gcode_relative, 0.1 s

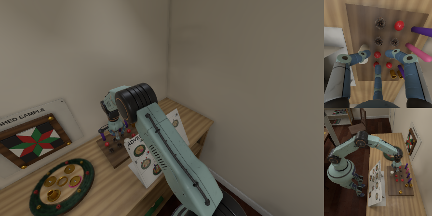R 622 -37 148, 6 0 -100, 90 -43 5, 41, tips 0 -28 146, 25 14 146, -24 14 146. Base. Camera 30 148 782, 56 -57 -60, -71 -70 0

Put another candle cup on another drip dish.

G91 G1 X2.7 Y-27.3 Z0.5 A-0.3 B-0.1 C6.0 S40.5
